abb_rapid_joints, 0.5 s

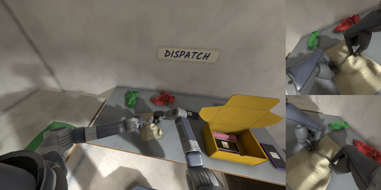R joints -8 31 -6 63 32 -66 -25, 556 0 15, -16 20 -97, 79 62 0, 0, tips 16 37 125, 17 51 125, 6 45 63, -10 42 57, -22 42 51. L joints 43 53 -106 92 15 -57 90, 514 88 16, 6 -25 -97, -98 -21 0, 0, tips 16 -37 124, 20 -47 124, 6 -44 64, -10 -42 57, -22 -41 52. Torso joints 616. Base. Head 10 42. Camera 114 15 684, 73 13 -67, 17 -98 0
T_ROB_R: MoveAbsJ [-7.7,31.2,-6.4,63.2,32.0,-66.1,-25.0], vmax, fine, tool0;
T_ROB_R: g_MoveTo 0.0;
T_ROB_R: Set_thumb [15.8,37.1,124.7];
T_ROB_R: Set_index [16.6,51.0,125.4];
T_ROB_R: Set_middle [6.0,45.0,62.9];
T_ROB_R: Set_ring [-10.3,41.9,56.5];
T_ROB_R: Set_little [-21.8,41.5,51.1];
T_ROB_L: MoveAbsJ [43.3,53.0,-106.0,91.8,15.1,-56.7,89.7], vmax, fine, tool0;
T_ROB_L: g_MoveTo 0.0;
T_ROB_L: Set_thumb [15.8,-36.9,124.4];
T_ROB_L: Set_index [20.1,-46.7,124.4];
T_ROB_L: Set_middle [6.4,-44.3,64.2];
T_ROB_L: Set_ring [-10.1,-41.6,57.1];
T_ROB_L: Set_little [-21.6,-41.3,51.9];
Set_torso [616.2];
Set_base [0.0,0.0,0.0];
Set_head [10.0,42.1];

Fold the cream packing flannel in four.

T_ROB_R: MoveAbsJ [-7.7,31.1,-6.4,63.0,32.0,-65.9,-25.2], vmax, fine, tool0;
T_ROB_R: Set_thumb [15.9,53.0,119.0];
T_ROB_R: Set_index [18.7,37.1,119.7];
T_ROB_R: Set_middle [6.0,45.0,62.7];
T_ROB_R: Set_ring [-10.6,42.1,56.5];
T_ROB_R: Set_little [-21.4,41.4,51.3];
T_ROB_L: MoveAbsJ [43.4,53.7,-105.4,92.7,16.0,-57.7,89.1], vmax, fine, tool0;
T_ROB_L: g_MoveTo 25.5;
T_ROB_L: Set_thumb [15.0,-19.6,124.4];
T_ROB_L: Set_index [15.3,-73.0,125.1];
T_ROB_L: Set_middle [6.4,-43.9,74.5];
T_ROB_L: Set_ring [-10.0,-39.1,64.2];
T_ROB_L: Set_little [-21.3,-39.6,58.6];
